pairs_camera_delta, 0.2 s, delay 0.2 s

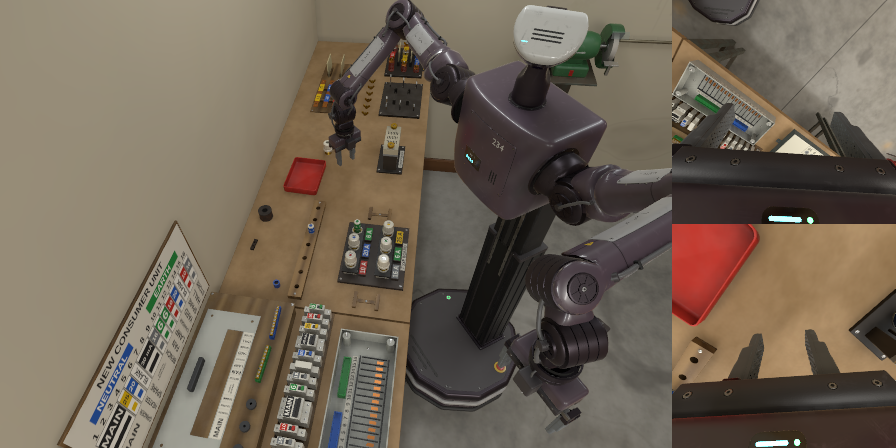R 37 -242 1677, 5 64 77, 82 -46 33, 47. L 322 282 756, 5 63 77, 43 69 -59, 110. Base. Camera 1249, -5 -63 -77

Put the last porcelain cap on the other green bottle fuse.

R: position x=-41 y=-65 z=+66 rotation rx=-1.2 ry=-17.6 rz=-20.9 | L: position x=+0 y=+0 z=+0 rotation rx=+0.0 ry=+0.0 rz=+0.0 | base forward=+0 left=+0 turn_left=+0.0
